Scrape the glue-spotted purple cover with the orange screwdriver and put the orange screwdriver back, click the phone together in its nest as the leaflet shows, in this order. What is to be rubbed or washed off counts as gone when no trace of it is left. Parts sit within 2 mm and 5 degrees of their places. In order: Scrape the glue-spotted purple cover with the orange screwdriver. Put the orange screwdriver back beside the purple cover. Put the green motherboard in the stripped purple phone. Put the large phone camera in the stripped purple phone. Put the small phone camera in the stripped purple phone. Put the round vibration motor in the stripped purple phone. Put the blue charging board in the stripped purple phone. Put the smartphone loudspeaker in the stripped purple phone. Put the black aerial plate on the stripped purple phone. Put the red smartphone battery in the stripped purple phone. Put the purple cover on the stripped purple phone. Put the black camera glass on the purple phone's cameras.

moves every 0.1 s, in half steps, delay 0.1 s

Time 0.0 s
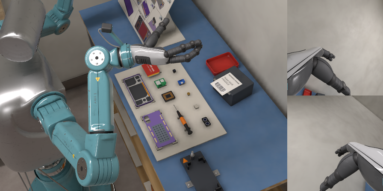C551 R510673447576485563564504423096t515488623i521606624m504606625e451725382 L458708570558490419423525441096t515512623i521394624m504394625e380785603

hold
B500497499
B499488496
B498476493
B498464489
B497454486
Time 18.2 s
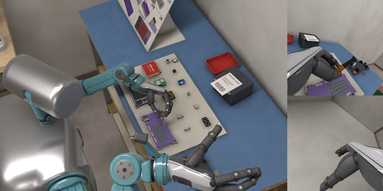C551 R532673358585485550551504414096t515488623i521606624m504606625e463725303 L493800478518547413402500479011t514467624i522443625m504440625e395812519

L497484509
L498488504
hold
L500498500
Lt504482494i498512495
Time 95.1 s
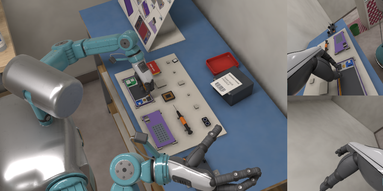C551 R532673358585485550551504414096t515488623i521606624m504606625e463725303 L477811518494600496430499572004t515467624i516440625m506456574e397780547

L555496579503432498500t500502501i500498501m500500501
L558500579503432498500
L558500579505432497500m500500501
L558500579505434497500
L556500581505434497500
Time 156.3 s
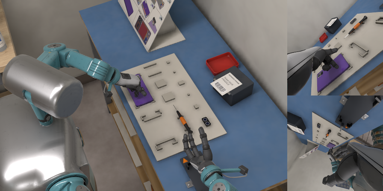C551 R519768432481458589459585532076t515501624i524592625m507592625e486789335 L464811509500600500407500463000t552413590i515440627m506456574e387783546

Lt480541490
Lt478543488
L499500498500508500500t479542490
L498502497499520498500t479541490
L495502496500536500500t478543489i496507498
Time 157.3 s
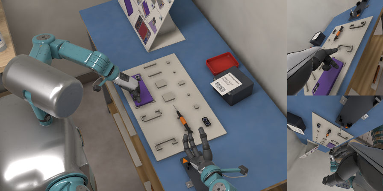C551 R518768432481458589459585532076t515501624i524592625m507592625e486789335 L461812507500600500402500518000t552413590i515440627m506456574e376771551

L495508496499542498500t479541490
L498514497500528500500t480542489
L499516498498514501500t478543489
L500512500t479541490
L498508501500500500500t479541490i496507498
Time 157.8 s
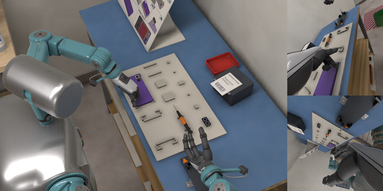C551 R518768432481458589459585532076t515501624i524592625m507592625e486789335 L460815507500600499408500540000t552413590i515440627m506456574e375770551

L501504502t478543489
L503500501t479542490i496507498
L506498501t478541490i497509497
L506500501t475543490i498510497
Lt475542490i499511497
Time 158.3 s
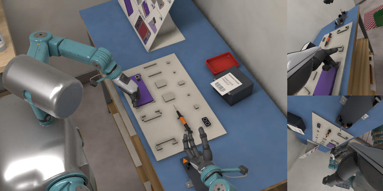C551 R518768432481458589459585532076t515501624i524592625m507592625e486789335 L461815507500600499408500540000t551413590i515443627m506456574e375770551

L500496500t475541491i499508498
L498490501t475540491i499509497
L498486501t474541491i500509497
L497484499t473540491i500507498
L499488498t473541491i500506499
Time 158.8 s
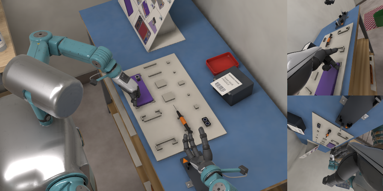C551 R518768432481458589459585532076t515501624i524592625m507592625e486789335 L461813507500600499408500539000t551413590i516445626m506456574e375769551

Lt473540492
Lt472542491
Lt472540492i501508498
Lt474539493i500507498
Lt476537496i499502499m500500501
Lt473545515i497487501m500499514
Lt471561529i500471501m499482538
Lt471580536i501462498m499452547
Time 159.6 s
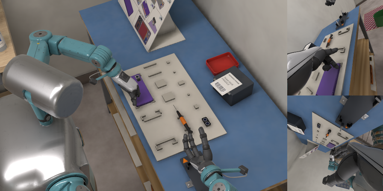C551 R518768432481458589459585532076t515501624i524592625m507592625e486789335 L461812507500600499408500539000t554412588i514435628m506457584e376769551

Lt468599537i503470497m500442534
Lt465603538i501483497m501456512
Lt468602538i500490497m502480500
Lt471602537i499492497m502492499
Lt468604537
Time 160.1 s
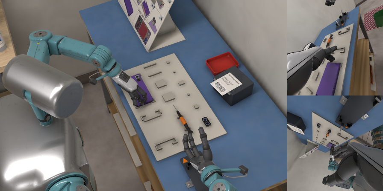C551 R518768432481458589459585532076t515501624i524592625m507592625e486789335 L461812507500600499408500540000t555410585i516400626m505396625e376769551

Lt471602537
Lt469603536i499494498
Lt469606536
Lt471596538i501498499m501501500
L499500503500498500500t468568537i501504501m501508500
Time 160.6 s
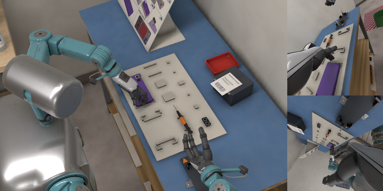C551 R518768432481458589459585532076t515501624i524592625m507592625e486789335 L461812507500600499408500540000t554409585i516396624m505393625e376769551

L502500506500494500500t468568537i501509502m501513500
L504498509500488500500t468569537i500510503m501512500
L506498513500482500500t468570537m501512500
L507498517500478500500t469570537i500503501m501512500
L508498519500476500500t469570536i500500499m501512500
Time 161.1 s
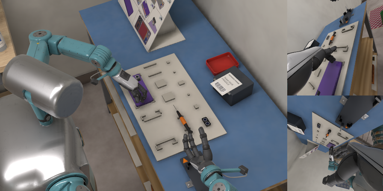C551 R518768432481458589459585532076t515501624i524592625m507592625e486789335 L462812510500600499404500528000t553409585i517405627m506411625e375769551

L509498520500474500500t469570536m501512500
L508498519500474500500t468570536i500499499m500512500
L508498519500476500500t468570537i501490497m500512500
L508498519500476500500t471569537i501490497m501508500
L508498519500476500500t472568537i499518502m501507500
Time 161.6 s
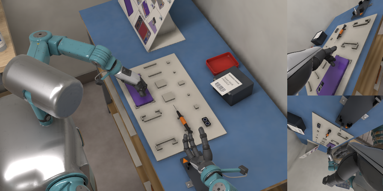C551 R518768432481458589459585532076t515501624i524592625m507592625e486789335 L464811514500600499400500507000t553409585i518403627m506426625e375770551

L508498519502476499500t470570538i499524502m500505500e509504499
L508498519503474501500t470570538i499521501m500503500e510504500
L508498519501474502500t471569537i500509500e512508499
L508498519500476500500t469570538i500509499
L508498519500476500500t470571538i500507500
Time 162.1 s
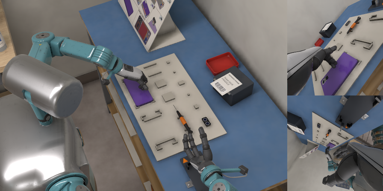C551 R518768432481458589459585532076t515501624i524592625m507592625e486789335 L466811520500600499402500482000t554409585i516423629m506432625e378772551

L508498519500476500500t471570538
L510500518500478500500t471569538i501505499
L507502514500482500500t468571538i501508499
L504504509502486499500t469572539i501504500
L501506504t467571538m500499500
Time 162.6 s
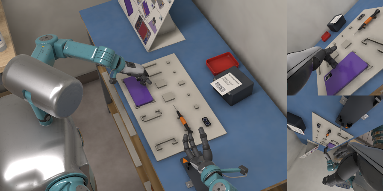C551 R518768432481458589459585532076t515501624i524592625m507592625e486789335 L468811524500600499407500464000t555409584i516426629m506433625e381775550

L501508502t470568538i500501500m500499500
L500508500t470568538i500503500
L500506500t471569538i501508499
L500506500t471569538i501506500
L500508500t468571537i501501500
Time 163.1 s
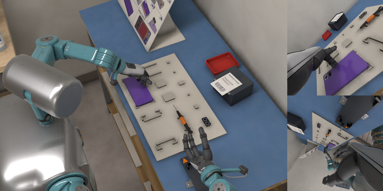C551 R518768432481458589459585532076t515501624i524592625m507592625e486789335 L468813524501600500407500463000t554409585i516426629m505431625e381775550

L500512500t469571538i500501500
L500514500t471569538i500502500
L500514500t467570538i500506500
L500516500t468571538i501505500
L498522501t468570537i502503499
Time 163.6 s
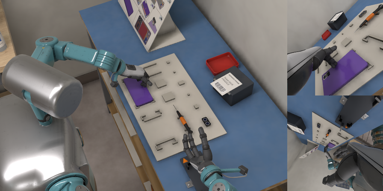C551 R518768431481458589459585532076t515501624i524592625m507592625e486789335 L469814524502600500407502464000t555409585i515425629m505431625e380776549

L497526499t468570537i503506498
L497526499t468570538i504505496
L497522499497500507500t468571539i504503497
Lt471568538i505500498m501500501
Lt468571537i504501498
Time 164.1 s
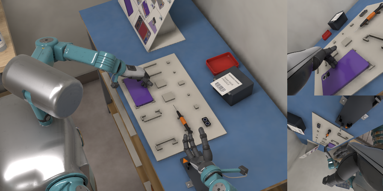C551 R518768432481458589459585532076t515501624i524592625m507592625e486789335 L469816525503600501407503463000t554408585i519425626m506433623e380777549

Lt469572538i503502498m501498503
L495520496t468571537i502504499m501498503
Lt468571538i502504500
Lt468571538i502504500m501497504
Lt468572538i502506500m501496504
L494522495t470569538i501507500
L494524495t467571537i501508499m501495504
Lt467572538i501510499
Lt467572538i501511499m500494505
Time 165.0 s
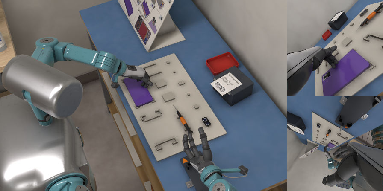C551 R518768432481458589459585532076t515501624i524592625m507592625e486789335 L469815525503600502407503463000t555409585i523426626m507435624e380777549

Lt468572538i500512498m500493505
Lt470569537i500513498m500492505
Lt466572538i500513498m500491505
Lt467573539i500514497m500490505
Lt467572538i499515497m500489505
Lt467571537i499516497m500488505
L491518494t469573539i499517497
L491506494t467571537i499518496m501487505
L492500496t468573539i498519495m501487505
L493498497t466571538i498520495m501487505
